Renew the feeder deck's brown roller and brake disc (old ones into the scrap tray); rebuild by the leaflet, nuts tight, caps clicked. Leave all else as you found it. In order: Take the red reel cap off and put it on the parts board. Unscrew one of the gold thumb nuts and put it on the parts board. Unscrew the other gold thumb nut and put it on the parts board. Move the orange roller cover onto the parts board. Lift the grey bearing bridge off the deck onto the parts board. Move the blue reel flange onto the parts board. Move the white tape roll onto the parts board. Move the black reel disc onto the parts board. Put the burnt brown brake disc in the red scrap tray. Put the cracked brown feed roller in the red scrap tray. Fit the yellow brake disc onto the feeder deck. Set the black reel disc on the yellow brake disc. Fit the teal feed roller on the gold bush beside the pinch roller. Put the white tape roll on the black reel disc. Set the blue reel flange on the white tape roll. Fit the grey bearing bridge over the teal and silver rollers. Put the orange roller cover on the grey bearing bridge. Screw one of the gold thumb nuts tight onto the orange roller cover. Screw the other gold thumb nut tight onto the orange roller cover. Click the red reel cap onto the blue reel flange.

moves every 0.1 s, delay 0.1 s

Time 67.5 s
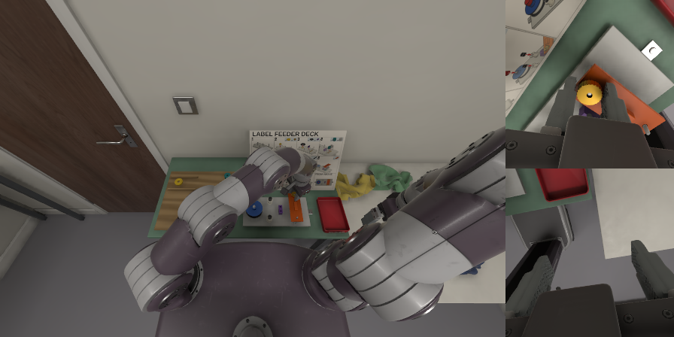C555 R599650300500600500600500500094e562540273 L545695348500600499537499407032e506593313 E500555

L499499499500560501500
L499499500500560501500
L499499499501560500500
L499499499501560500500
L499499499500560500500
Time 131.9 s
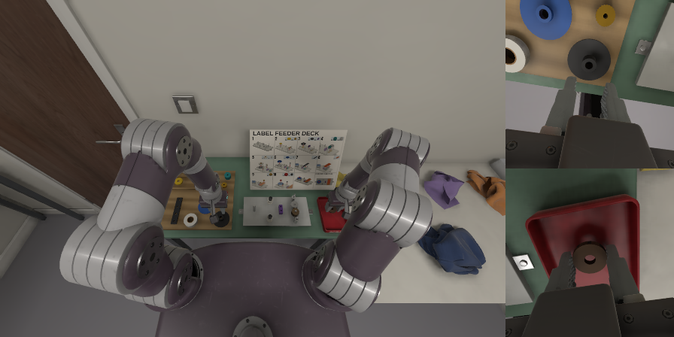C555 R588706335500600500600500501039e578582317 L464685325500600500600500499032e459561303 E500555

hold
R499501499500500500500
hold
hold
R499500499500500500510
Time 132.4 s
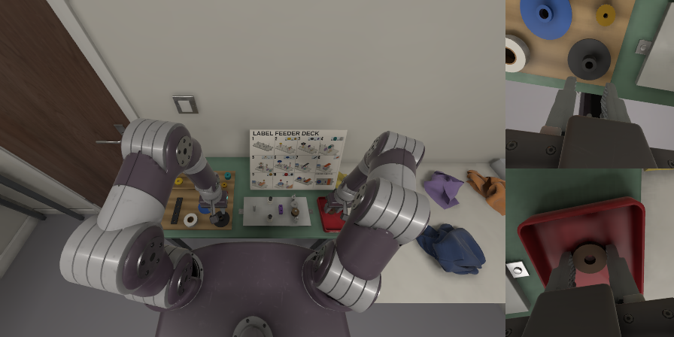C555 R589709335500600500600500501039e579585318 L464685325500600500600500499032e459562304 E500555

R499499499500500500506
hold
R499497499
R499492499
R499485499
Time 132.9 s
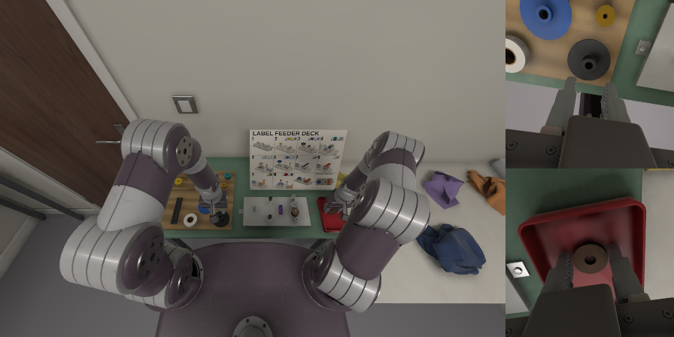C555 R588709335500600500600500501045e578584318 L464685325500600500600500499032e459561303 E500555

R500474499
R499465499500500500503
R494460499
R487461498
R477470496
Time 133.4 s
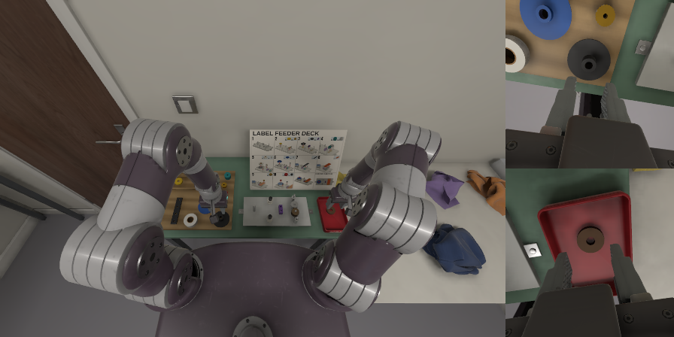C555 R587695335500600500600500501048e575572313 L463685325500600500600500499032e459561303 E500555

R466480495
R457490495
R452496495500501501500
R450499493
R451500493
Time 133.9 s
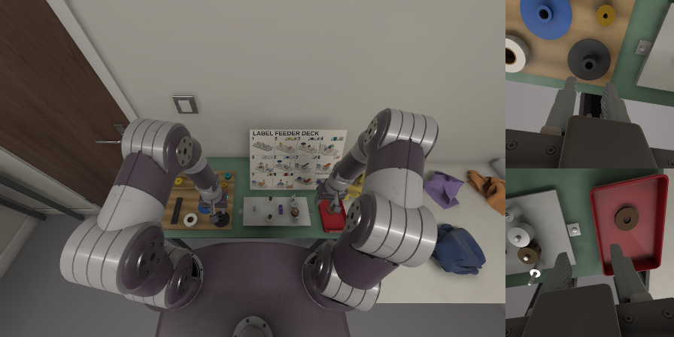C555 R570685333500600500600500500048e562562310 L464685325500600500600500499032e459562303 E500555

R454500493
R460500494
R471504496
R482510497
R492518498
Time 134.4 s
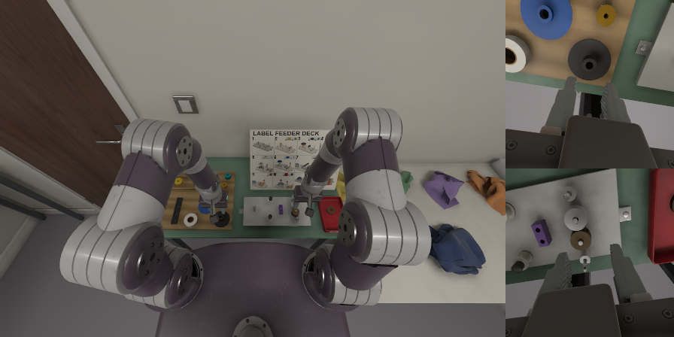C555 R549686331500600500600500500048e548562311 L464685325500600500600500499032e459562303 E500555

R497525499
R499528499
R500527499e500525510 Le500500501
R500520499
R500512499
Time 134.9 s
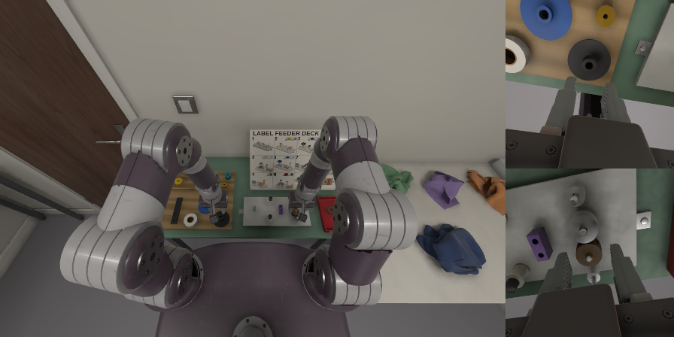C555 R546699330500600500600500500048e546573318 L464684325500600500600500499032e459561303 E500555

R500505499
hold
hold
R498499498
R498499498500501500460
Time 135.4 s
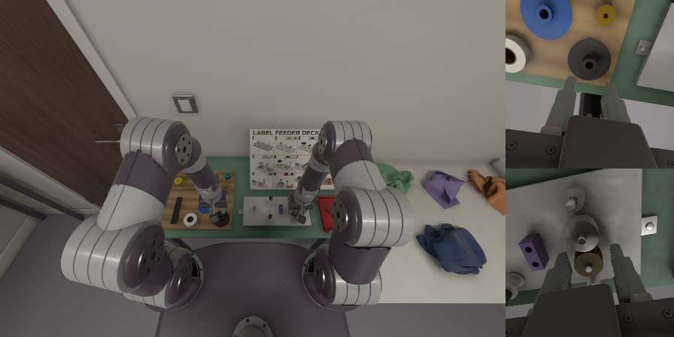C555 R547702330500600500600500500048e546576319 L464684325500600500600500499032e459561303 E500555

R498499498500500500460
R499500499500500500460
R500500499500500500490
R500499499500500500490
R500494499500500500490
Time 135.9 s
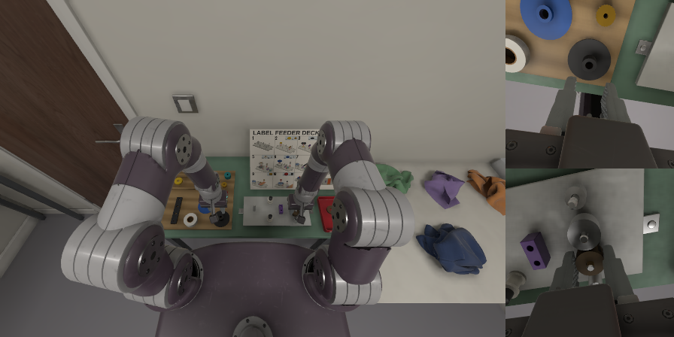C555 R546702330500600500600500500032e546575319 L464684325500600500600500499032e459561304 E500555

R500488499
R500478499
R500470499
R500467499
R500468498
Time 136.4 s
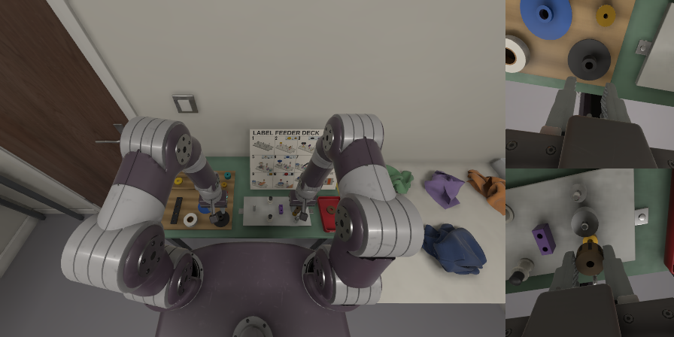C555 R546692330500600500600500500032e546568314 L464684325500600500600500499032e459561303 E500555

R505475498
R512483497
R523492495
R533498493
R543503492500500499500
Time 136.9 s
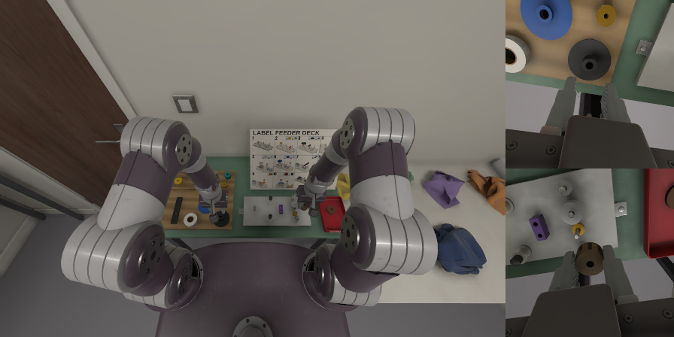C555 R551682329499600500600501500032e550559307 L464684325500600500600500499032e459561304 E500555

R549508491
R551516490500499499500
R550522489
R545525490
R539524492
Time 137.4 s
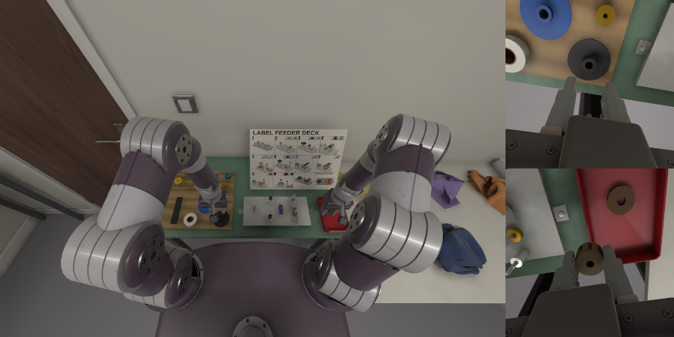C555 R578690324498600500600502501032e568564307 L464684325500600500600500499032e459561304 E500555

R528519494
R517512495
R508505497
R502501498
hold
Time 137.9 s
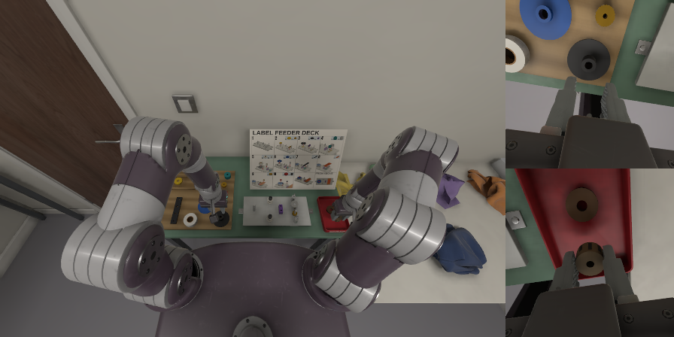C555 R588698322499600500600501501032e578572308 L463684325500600500600500499032e459561304 E500555

hold
R499503500
R499508500
R499515501
R499519501
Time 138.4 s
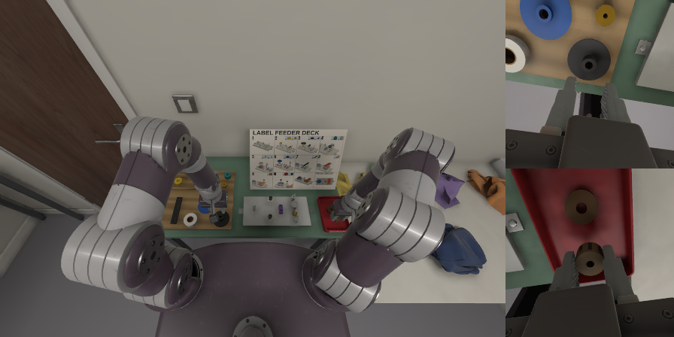C555 R589700322500600500600500501032e579574309 L464684325500600500600500499032e459561304 E500555

R499516501
R499510501
R499505500
hold
hold
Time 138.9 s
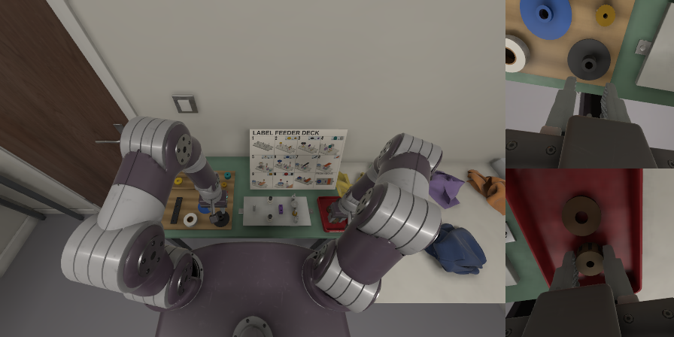C555 R588706323500600500600500501032e581581312 L464684325500600500600500499032e459561304 E500555

hold
R499501499500499499510 L496500503500500500524
R499500499500499499507 L491501506
R499495499500500500500 L484502512
R500486499 L476503518
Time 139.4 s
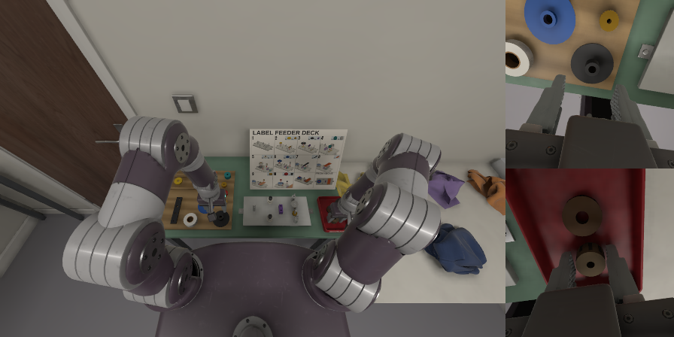C555 R588707323500600500600500502039e580581312 L462684327500600500600500499056e458561305 E500555

R499474499 L467505524
R499464499 L461506529
R501457495 L457506533
R503454491 L455506534
R507453483 L455506534
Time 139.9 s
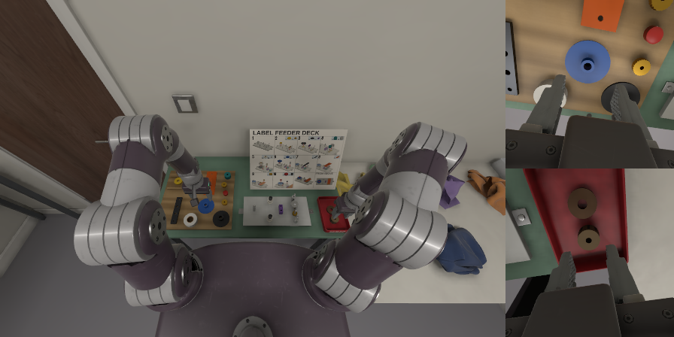C555 R589690322500600500600500501039e577568306 L443687342501600499600499499056e447566312 E500555

R511453476 L456506534
R514456471500501500500 L456506534
R514460470 L456507535
R514471471 L457507534
R513482473 L459507533
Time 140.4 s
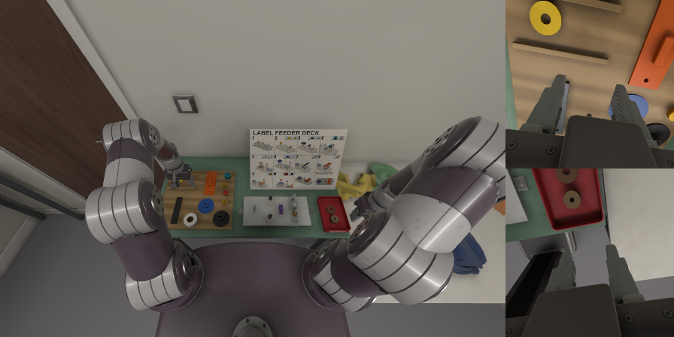C555 R595667309500600501600500501039e572550288 L420691362501600499600499499056e433577322 E500555

R510491479 L466508528
R506497486 L473509522
R503499493 L481512515
L488514508
L494512503
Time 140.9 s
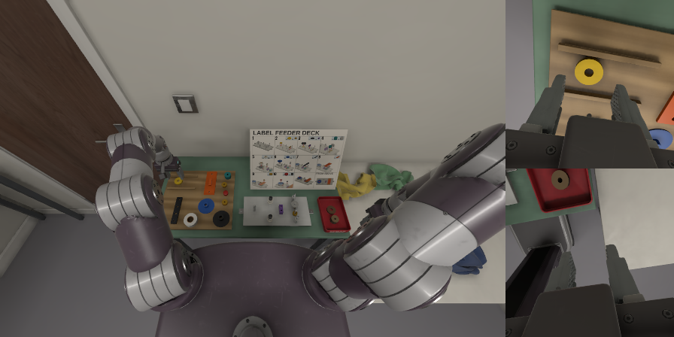C555 R599664302500600501600500501039e571546280 L406697374501600499600499499056e424591327 E500555

L498508501
hold
hold
hold
hold
hold
